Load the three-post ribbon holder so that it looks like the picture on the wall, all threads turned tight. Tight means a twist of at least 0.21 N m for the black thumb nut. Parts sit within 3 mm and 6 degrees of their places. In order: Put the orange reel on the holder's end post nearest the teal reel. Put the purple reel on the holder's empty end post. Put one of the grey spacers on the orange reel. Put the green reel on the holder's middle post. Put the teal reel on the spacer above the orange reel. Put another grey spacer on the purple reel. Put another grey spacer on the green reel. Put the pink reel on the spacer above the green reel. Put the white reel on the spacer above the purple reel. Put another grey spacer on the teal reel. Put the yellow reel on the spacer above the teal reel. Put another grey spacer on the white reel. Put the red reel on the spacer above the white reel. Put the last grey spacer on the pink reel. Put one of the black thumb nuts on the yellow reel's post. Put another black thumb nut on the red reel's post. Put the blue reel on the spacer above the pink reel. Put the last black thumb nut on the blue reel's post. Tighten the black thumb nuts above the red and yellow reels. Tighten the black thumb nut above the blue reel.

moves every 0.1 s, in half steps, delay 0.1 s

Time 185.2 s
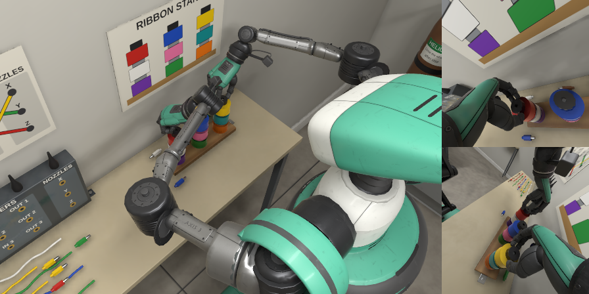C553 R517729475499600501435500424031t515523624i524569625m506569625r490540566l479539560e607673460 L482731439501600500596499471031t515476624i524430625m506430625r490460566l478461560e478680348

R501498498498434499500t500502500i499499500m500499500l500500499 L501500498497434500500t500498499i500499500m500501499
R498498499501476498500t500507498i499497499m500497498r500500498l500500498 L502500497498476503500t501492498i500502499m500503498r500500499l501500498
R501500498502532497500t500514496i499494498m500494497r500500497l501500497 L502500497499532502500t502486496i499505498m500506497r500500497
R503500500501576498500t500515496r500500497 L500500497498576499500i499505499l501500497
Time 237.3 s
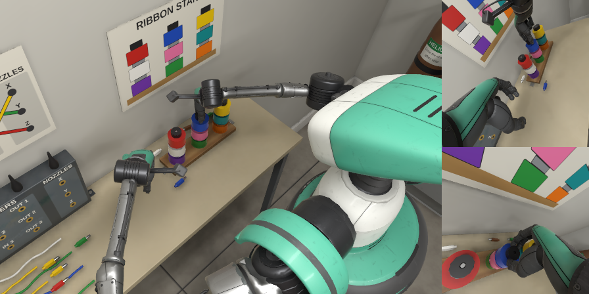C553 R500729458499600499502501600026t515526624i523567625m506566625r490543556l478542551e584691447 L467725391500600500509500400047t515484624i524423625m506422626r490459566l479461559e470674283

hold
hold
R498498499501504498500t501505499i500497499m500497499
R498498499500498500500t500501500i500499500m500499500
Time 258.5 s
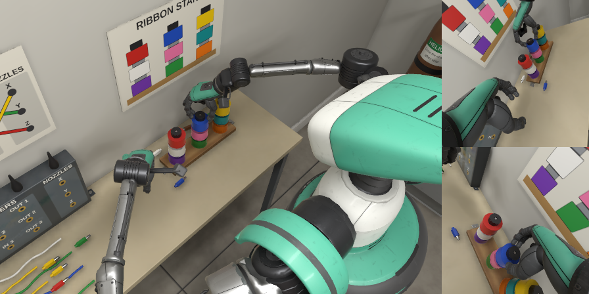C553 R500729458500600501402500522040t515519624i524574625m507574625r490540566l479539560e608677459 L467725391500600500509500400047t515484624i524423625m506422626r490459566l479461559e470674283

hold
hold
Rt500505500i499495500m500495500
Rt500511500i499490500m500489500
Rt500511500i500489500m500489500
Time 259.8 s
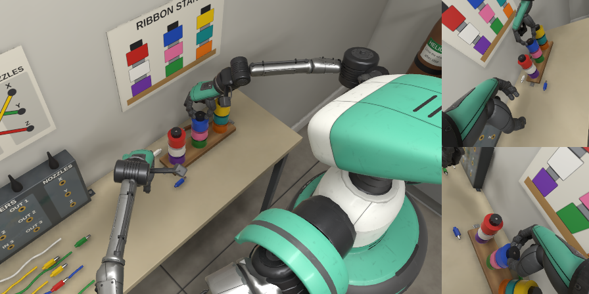C553 R500729457500600500403500524024t515528624i524566625m506568625r490540561l479540555e608677459 L467725391500600500509500400047t515484624i524423625m506422626r490459566l479461559e470674283

R500498500500540500500l500500498
R499498502501540498500t506532487r500501497l500500498
R500500503501540498500
R500498503500540500500t510533487i497486495m498481492l500501498
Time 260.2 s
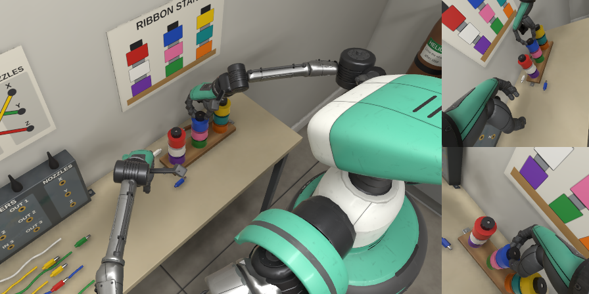C553 R499729457500600500413500549023t510528624i524564625m508568625r490540558l479540553e606677459 L467725391500600500509500400047t515484624i524423625m506422626r490459566l479461559e470674283

R500498503500542500500
R500498503501542498500t512533487r499501499
R502498504501542498500
R502498504501540498500e472498494
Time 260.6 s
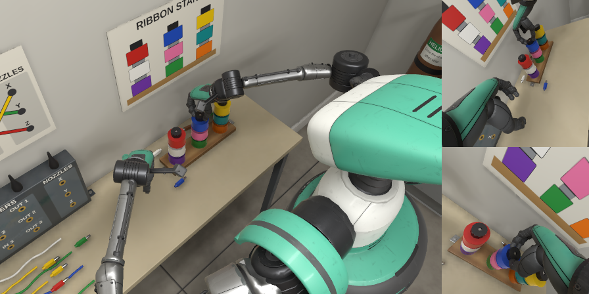C553 R499729457500600500430500571023t510528624i524564625m507568625r490541557l478541551e602679458 L467725391500600500509500400047t515484624i524423625m506422626r490459566l479461559e470674283

R502498504500542500500t513533486r500502499l500501500
R502498504500542500500
R503498502501542498500
R503498502501542498500t515533486m498480492
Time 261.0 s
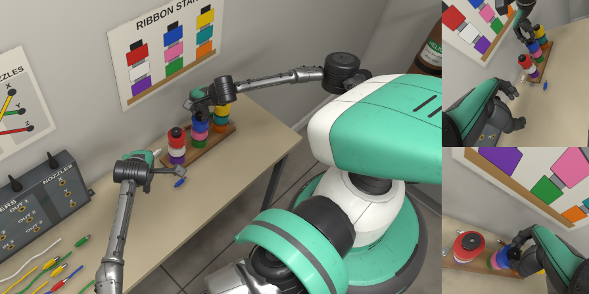C553 R499729457499600500452500588023t510528624i524564625m507568625r490543556l478542551e596679456 L467725391500600500509500400047t515484624i524423625m506422626r490459566l479461559e470674283

R504498505501544498500
R506498505501544498500
R512498504500542497500t497524490i498487495m499476489e467500487
R515500497498540499500t492509497i499489497m499482493e465500486
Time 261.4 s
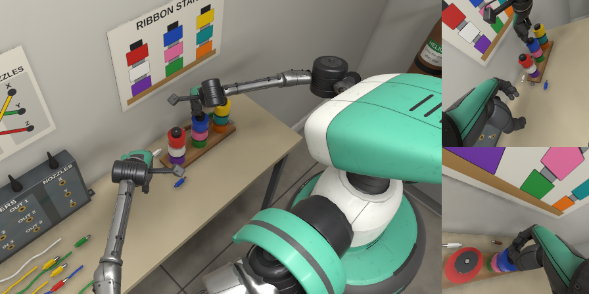C553 R497729458499600501480499598000t527552615i522558623m506564625r490543556l478542551e588681453 L466725391500600500509500400047t515484624i524423625m506422626r490459566l479461559e470674283

R513500493500540497500t492507498i499489497m499485494
R513500490500532497500t491506498
R513500490500518497500t491503499i500492497m499487495
Rt490498502i500495499m499489497
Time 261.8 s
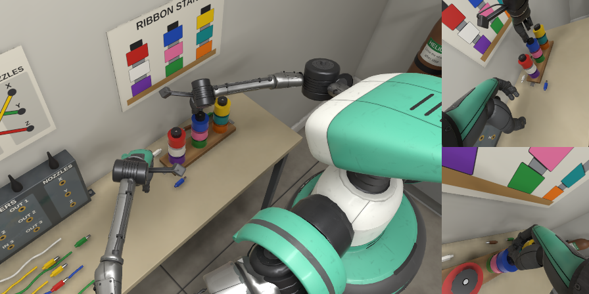C553 R497729459499600501504499600000t527551617i522557624m507563625r490543556l478542551e582681450 L466725392500600500509500400047t515484624i524423625m506422626r490459566l479461559e470674283

Rt489494503i500497499m499491497
Rt489491505i500499500m499493498
Rt489489505i500501500m499495498r500500501
Rt491480506i501508501m500503499r500499502l501499503
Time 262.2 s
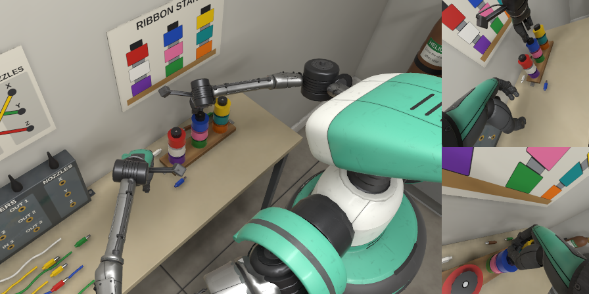C553 R498729459499600501506499600000t528550618i523558625m506563626r490543556l478542551e581681450 L466725392500600500509500400047t515484624i524423625m506422626r490459566l479461559e470674283

Rt489470506i501514500m500511499r500499505l501498507
Rt489468506i500514500m500514499r500498505l500498505
Rt488463506i500512500m500511500
Rt486467503r500500502l500500502
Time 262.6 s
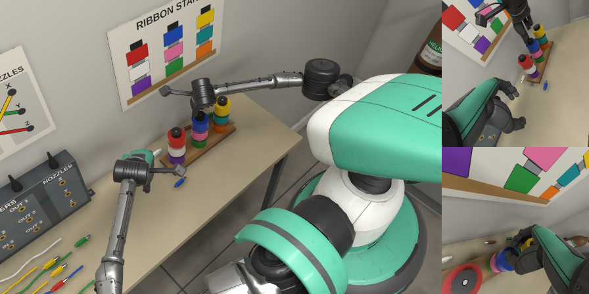C553 R498728458499600501506499600030t524529623i524572625m506575625r490541561l478540557e581681450 L467725391500600500509500400047t515484624i524423625m506422626r490459566l479461559e470674283

Rt491487500r500500502
Rt497502500r500500502
Rt500508500r500500502l501500501
Rt502507500r500500502
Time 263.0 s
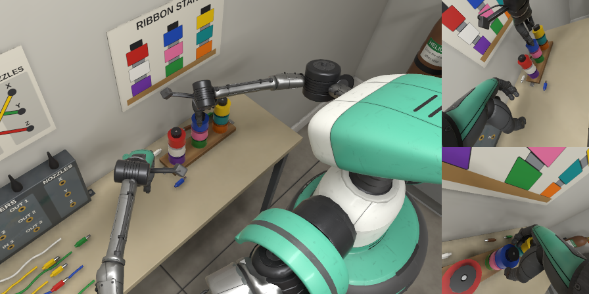C553 R499729458500600500505500600051t513511624i524577625m506577625r490541564l478540558e582681450 L467725391500600500509500400047t515484624i524423625m506422626r490459566l479461559e470674283

hold
Rr500499501l500499501
Rr500499501
R502488501
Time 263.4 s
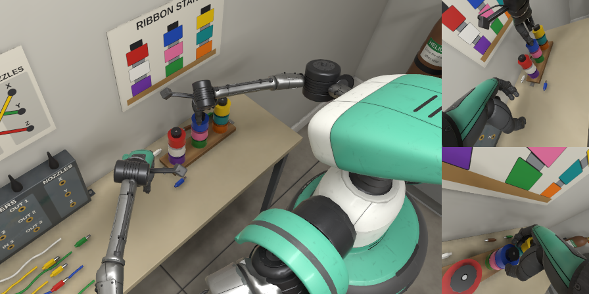C553 R499729458500600500505500600046t515516624i524577625m506577625r490540566l479539560e582681450 L467725391500600500509500400047t515484624i524423625m506422626r490459566l479461559e470674283

R504464501500498500500
R515446507
R530442513500496500500
R551456519500494500500
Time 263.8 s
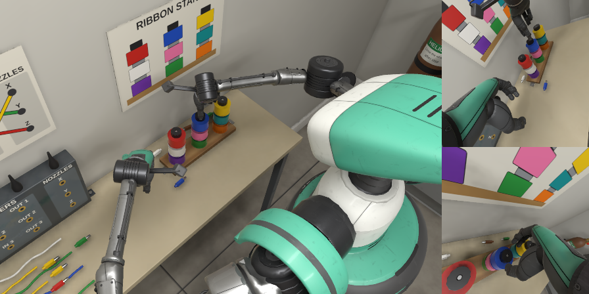C553 R501721458500600501504499600046t515516624i524577625m506577625r490540566l479539560e583679451 L467725391500600500509500400047t515484624i524423625m506422626r490459566l479461559e470674283

R570476527500494500500e572486531
R588498533498494499500e592492531
R597512538498494499500e606496527
R603520540498492499500
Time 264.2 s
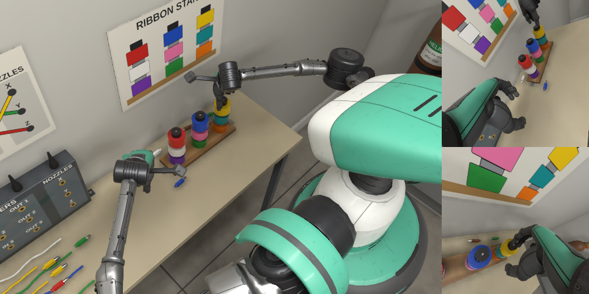C553 R516718464500600501499499600046t515516624i524577625m506577625r490540566l479539560e597676457 L467725391500600500509500400047t515484624i524423625m506422626r490459566l479461559e470674283

R606522539498492499500
R605520538498492499500
R602520538498492499500
R590518534500494500500
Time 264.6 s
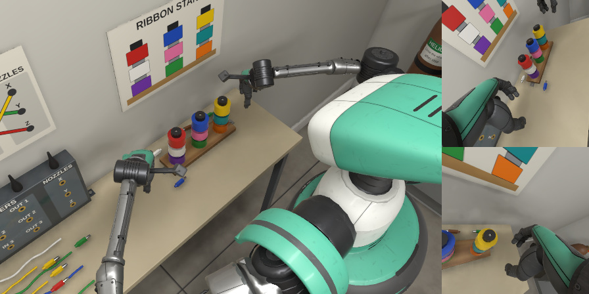C553 R540723473500600500493500600046t515516624i524577625m506577625r490540566l479539560e627675459 L467725391500600500509500400047t515484624i524423625m506422626r490459566l479461559e470674283

R570514527500496500500
R543510516
R519504508
hold
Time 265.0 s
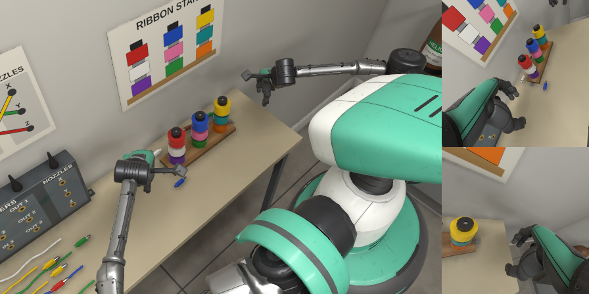C553 R550725477500600500491500600046t515516624i524577625m506577625r490540566l479539560e638673457 L467724391500600500509500400047t515484624i524423625m506422626r490459566l479461559e470674283

hold
hold
hold
hold
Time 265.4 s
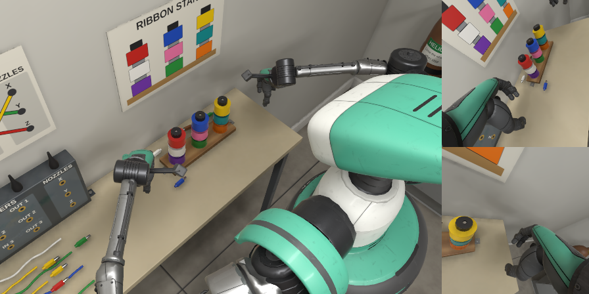C553 R550725477500600500491500600046t515516624i524577625m506577625r490540566l479539560e639673456 L467725391500600500509500400047t515484624i524423625m506422626r490459566l479461559e470674283

hold
hold
hold
hold
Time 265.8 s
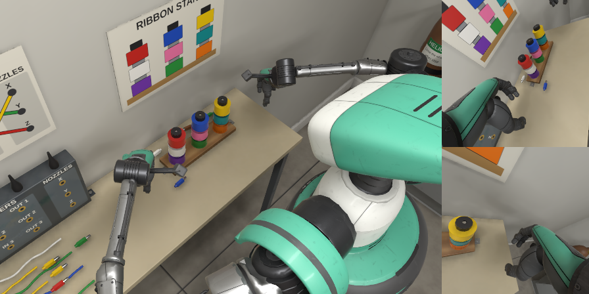C553 R550725477500600500491500600046t515516624i524577625m506577625r490540566l479539560e639673456 L467725391500600500509500400047t515484624i524423625m506422626r490459566l479461559e470674283

hold
hold
hold
hold
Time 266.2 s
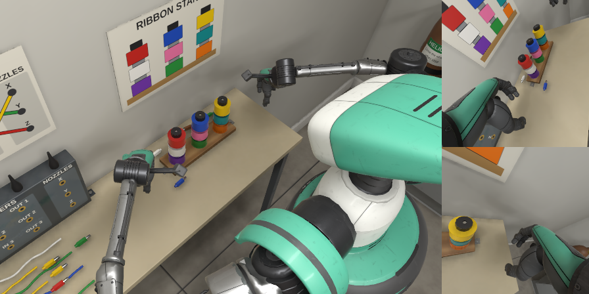C553 R550725477500600500491500600046t515516624i524577625m506577625r490540566l479539560e639673456 L467725391500600500509500400047t515484624i524423625m506422626r490459566l479461559e470674283

done
